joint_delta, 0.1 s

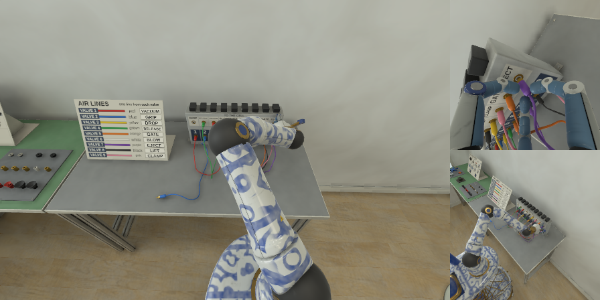R joints -35 57 -65 112 -42 -51 -107, 695 -91 1009, 85 -1 -52, -52 2 -85, 20, tips 0 -18 132, 16 9 132, -15 8 132. Torso joints 571. Base. Head 0 48. Camera 19 151 1594, 67 0 -74, 0 -100 0

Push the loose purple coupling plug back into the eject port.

R493543509552666406404503t500500500i502501500m498502500 B500500500
